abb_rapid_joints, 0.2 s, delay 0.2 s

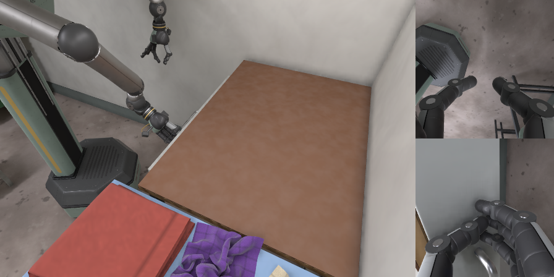R joints 75 26 -137 84 -37 -64 1, 610 -319 711, 70 -42 -57, -49 29 -82, 0, tips 0 -4 142, 23 -2 144, 0 7 149, -23 -3 145. L joints 95 25 -116 92 -62 10 -54, 532 109 853, -7 -11 -99, 86 -51 0, 19, tips 0 19 145, 23 -103 129, 0 -18 147, -23 -101 131. Torso joints 744. Base. Camera 688 -1056 1429, 4 71 -70, 100 -7 -2
T_ROB_R: MoveAbsJ [74.7,25.9,-136.6,83.9,-37.0,-64.2,1.0], vmax, fine, tool0;
T_ROB_R: g_MoveTo 0.0;
T_ROB_R: Set_thumb [0.0,-4.1,142.0];
T_ROB_R: Set_index [23.0,-2.4,144.3];
T_ROB_R: Set_middle [0.0,7.5,148.6];
T_ROB_R: Set_ring [-23.0,-2.6,144.6];
T_ROB_L: MoveAbsJ [95.4,25.1,-116.2,91.7,-61.5,10.0,-53.9], vmax, fine, tool0;
T_ROB_L: g_MoveTo 19.4;
T_ROB_L: Set_thumb [0.0,19.3,144.9];
T_ROB_L: Set_index [23.0,-102.7,128.7];
T_ROB_L: Set_middle [0.0,-17.9,146.5];
T_ROB_L: Set_ring [-23.0,-100.8,130.9];
Set_torso [743.7];
Set_base [0.0,0.0,0.0];

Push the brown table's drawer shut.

T_ROB_R: MoveAbsJ [74.6,26.3,-136.4,82.6,-35.2,-64.0,-1.4], vmax, fine, tool0;
T_ROB_R: Set_thumb [0.0,-3.9,142.5];
T_ROB_R: Set_index [23.0,-2.1,145.6];
T_ROB_R: Set_middle [0.0,-2.5,144.7];
T_ROB_R: Set_ring [-23.0,-1.0,145.3];
T_ROB_L: g_MoveTo 20.3;
T_ROB_L: Set_thumb [0.0,20.1,145.0];
T_ROB_L: Set_index [23.0,-102.8,128.6];
T_ROB_L: Set_middle [0.0,-18.7,146.6];
T_ROB_L: Set_ring [-23.0,-103.1,129.4];
Set_base [-0.1,0.0,0.0];
